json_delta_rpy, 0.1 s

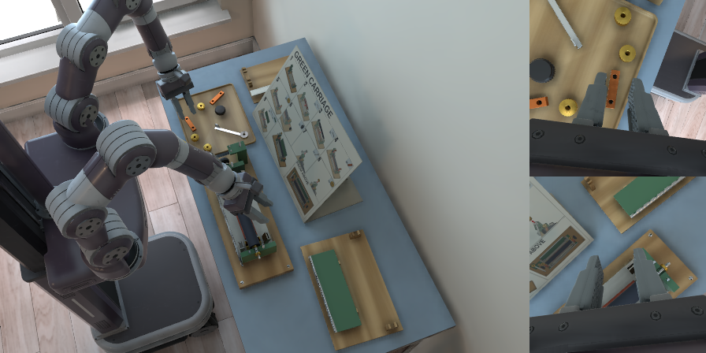R 438 -183 194, 51 -32 -80, -53 -85 0, 38. L 343 273 74, 10 -50 -86, -98 -21 1, 28. Base. Camera 266 -747 1474, 14 45 -88, 94 -34 -2

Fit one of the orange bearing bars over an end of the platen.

{"left": {"position": {"x": 1.7, "y": -4.3, "z": -7.0}}}
